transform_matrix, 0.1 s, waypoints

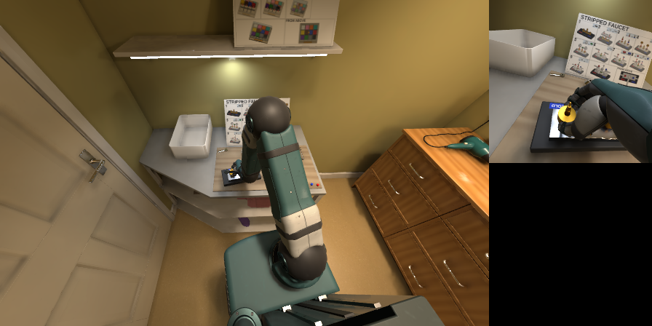R 543 111 72, 19 43 -89, 93 -38 1, 28, tips 13 25 124, 23 68 125, 6 68 125. Base. Head -12 52. Camera 13 156 821, 61 -13 -78, -21 -98 0
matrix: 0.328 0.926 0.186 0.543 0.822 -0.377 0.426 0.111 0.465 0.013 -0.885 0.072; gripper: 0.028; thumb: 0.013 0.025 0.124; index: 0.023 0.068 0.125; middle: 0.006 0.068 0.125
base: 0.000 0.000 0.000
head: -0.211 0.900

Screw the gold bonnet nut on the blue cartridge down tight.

matrix: 0.388 0.876 0.286 0.543 0.714 -0.482 0.508 0.112 0.583 0.007 -0.812 0.071; gripper: 0.014; thumb: 0.017 0.040 0.120; index: 0.023 0.062 0.123; middle: 0.006 0.060 0.122
base: 0.000 0.000 -0.001
